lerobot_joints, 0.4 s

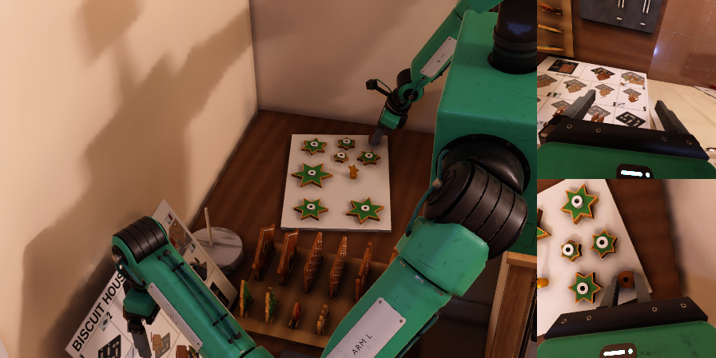R joints 32 81 -91 83 -104 6 14, 391 -648 27, 42 1 -91, 0 -100 -1, 27. L joints 34 34 -24 99 46 -115 27, 584 324 272, 0 0 -100, 0 100 0, 110. Torso joints 845. Base. Camera 60 1071 1329, 28 -72 -64, -95 -32 -6
{"right_j1.pos": 31.6, "right_j2.pos": 81.2, "right_j3.pos": -90.9, "right_j4.pos": 83.2, "right_j5.pos": -103.7, "right_j6.pos": 5.8, "right_j7.pos": 14.4, "right_grip.pos": 25, "left_j1.pos": 33.8, "left_j2.pos": 34.4, "left_j3.pos": -23.8, "left_j4.pos": 99.1, "left_j5.pos": 46.2, "left_j6.pos": -115.1, "left_j7.pos": 27.5, "left_grip.pos": 100, "t1.pos": 845.0, "forward.pos": 0.0, "left.pos": 0.0, "turn_left.pos": 0.0}

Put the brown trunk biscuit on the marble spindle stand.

{"right_j1.pos": 31.6, "right_j2.pos": 83.4, "right_j3.pos": -89.1, "right_j4.pos": 86.6, "right_j5.pos": -108.5, "right_j6.pos": 8.0, "right_j7.pos": 19.0, "right_grip.pos": 19, "left_j1.pos": 33.8, "left_j2.pos": 34.5, "left_j3.pos": -23.8, "left_j4.pos": 99.1, "left_j5.pos": 46.3, "left_j6.pos": -115.0, "left_j7.pos": 27.5, "left_grip.pos": 100, "t1.pos": 845.0, "forward.pos": 0.0, "left.pos": -0.1, "turn_left.pos": 0.0}
